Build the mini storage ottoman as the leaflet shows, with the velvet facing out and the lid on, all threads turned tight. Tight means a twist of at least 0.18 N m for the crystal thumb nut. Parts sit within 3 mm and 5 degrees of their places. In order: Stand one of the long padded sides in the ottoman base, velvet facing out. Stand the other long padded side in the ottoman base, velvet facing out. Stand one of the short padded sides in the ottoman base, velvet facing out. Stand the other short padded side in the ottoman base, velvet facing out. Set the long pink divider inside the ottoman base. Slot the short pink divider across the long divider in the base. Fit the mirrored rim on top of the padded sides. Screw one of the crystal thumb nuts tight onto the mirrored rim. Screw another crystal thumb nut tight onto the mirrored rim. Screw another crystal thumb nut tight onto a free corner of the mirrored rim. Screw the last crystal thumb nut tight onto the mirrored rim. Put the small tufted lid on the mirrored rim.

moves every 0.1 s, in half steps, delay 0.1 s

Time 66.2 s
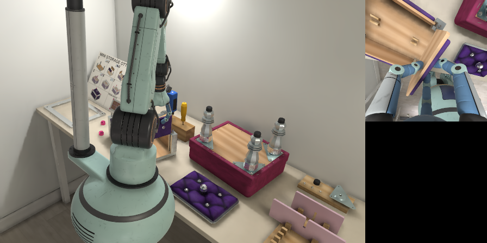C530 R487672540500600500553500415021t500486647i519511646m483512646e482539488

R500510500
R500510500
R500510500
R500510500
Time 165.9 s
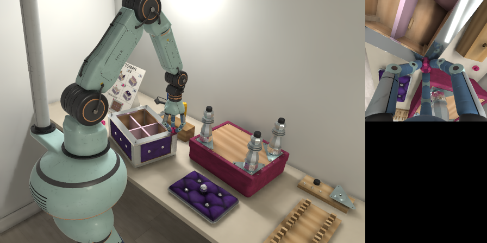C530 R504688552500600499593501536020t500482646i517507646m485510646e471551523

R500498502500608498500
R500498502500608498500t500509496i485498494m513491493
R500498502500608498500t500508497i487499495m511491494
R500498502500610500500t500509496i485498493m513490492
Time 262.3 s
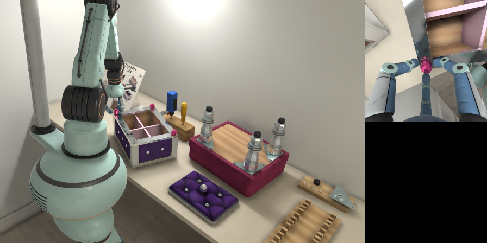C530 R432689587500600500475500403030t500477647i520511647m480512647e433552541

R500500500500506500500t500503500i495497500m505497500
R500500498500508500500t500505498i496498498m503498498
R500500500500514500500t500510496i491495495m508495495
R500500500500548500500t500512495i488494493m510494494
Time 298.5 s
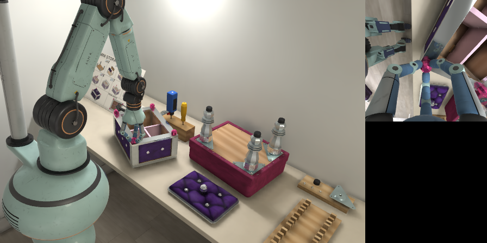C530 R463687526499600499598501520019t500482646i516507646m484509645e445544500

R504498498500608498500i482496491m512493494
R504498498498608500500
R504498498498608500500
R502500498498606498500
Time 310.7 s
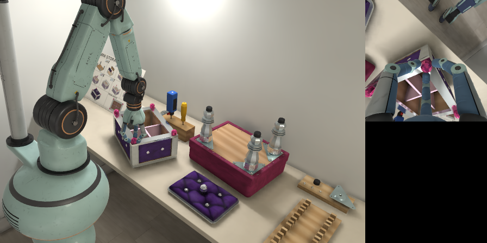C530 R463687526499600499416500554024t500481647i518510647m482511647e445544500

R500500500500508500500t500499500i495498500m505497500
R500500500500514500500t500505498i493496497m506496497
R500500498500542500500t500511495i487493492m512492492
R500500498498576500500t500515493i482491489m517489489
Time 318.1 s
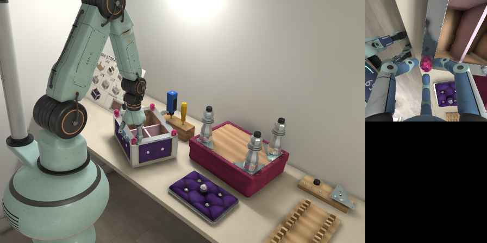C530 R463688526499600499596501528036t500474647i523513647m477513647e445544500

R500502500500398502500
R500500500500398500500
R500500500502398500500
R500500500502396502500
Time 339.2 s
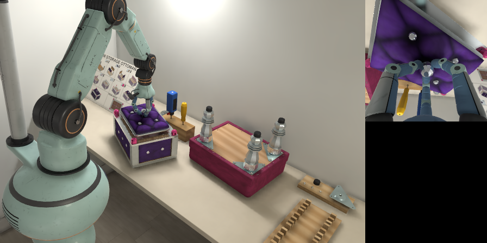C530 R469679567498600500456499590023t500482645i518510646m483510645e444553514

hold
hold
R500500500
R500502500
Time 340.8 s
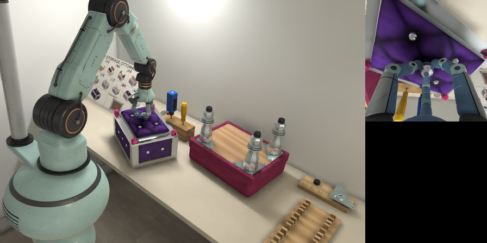C530 R470683567498600500456499590023t500482645i518510646m483510645e445554515

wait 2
R498498500t501521488i468483476m529486480
Rt500510496i484491492m515494493
Rt500499500i500500501m500500501
R500494500t500497500i502501500m498501500
R500480500t500496500i503502500m497502500
R500462500t500491500i507504499m493505499
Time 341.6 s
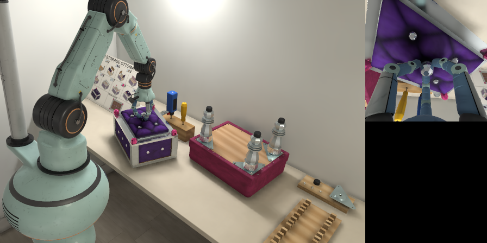C530 R469681567498600500456499590029t500478645i521512647m481511646e445553514

R500438500i507505499m492505500
R500420498t500494501i505503500m494503501
R500416498t500497501
R500424500
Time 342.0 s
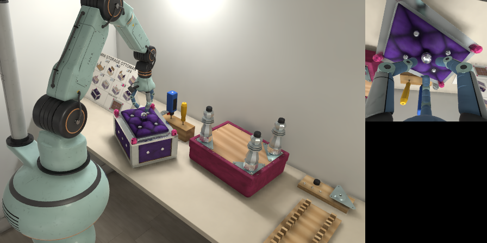C530 R469665567499600500456499590045t500470646i527516646m473515646e441546506

R500440502
R500462500
R502480500
hold
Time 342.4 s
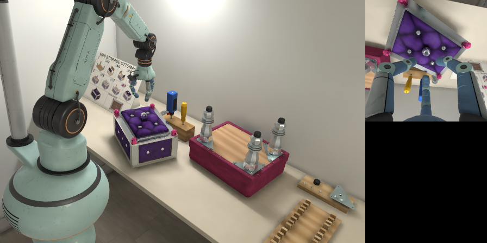C530 R469655567498600500456499590046t500469647i527516647m473515647e439543502

R500500502
hold
hold
hold
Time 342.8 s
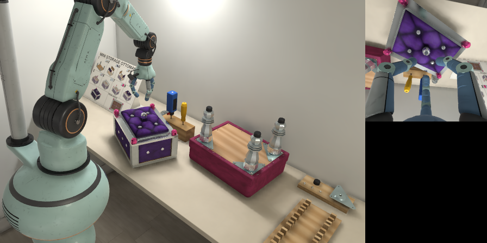C530 R469655567498600500456499590046t500469647i527516647m473515647e439543502

hold
hold
hold
hold
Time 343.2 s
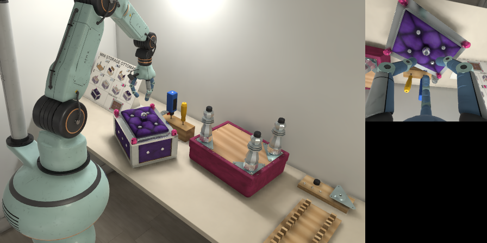C530 R469655567498600500456499590046t500469647i527516647m473515647e439543502

hold
hold
hold
hold
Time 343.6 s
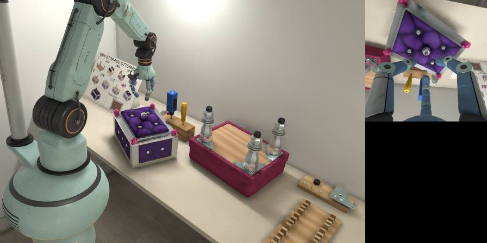C530 R469655567498600500456499590046t500469647i527516647m473515647e439543502

done
